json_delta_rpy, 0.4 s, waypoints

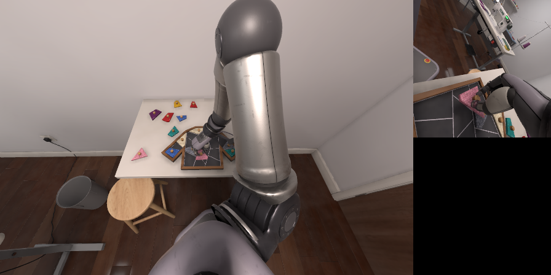R 339 -211 68, 0 -1 -100, 22 98 -1, 3, tips 12 28 105, 14 50 105, 6 37 56, -8 35 50. Base. Head -40 55. Camera 105 -47 601, 43 -36 -82, -64 -77 0

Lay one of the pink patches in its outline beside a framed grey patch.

{"arm": {"position": {"x": -3.9, "y": 18.2, "z": -23.0}, "rotation": {"roll": 0.2, "pitch": 0.0, "yaw": 0.8}, "grip": 0.00, "thumb": {"thumb_x": 1.3, "thumb_y": 6.1, "thumb_z": -2.1}, "index": {"index_x": 0.4, "index_y": -5.0, "index_z": -1.3}, "middle": {"middle_x": -0.1, "middle_y": 0.0, "middle_z": -0.1}, "ring": {"ring_x": 0.0, "ring_y": 0.0, "ring_z": -0.1}}, "base": {"forward": -0.1, "left": 0.1, "turn_left": 0.0}, "head": {"pan": 0.1, "tilt": 0.0}}
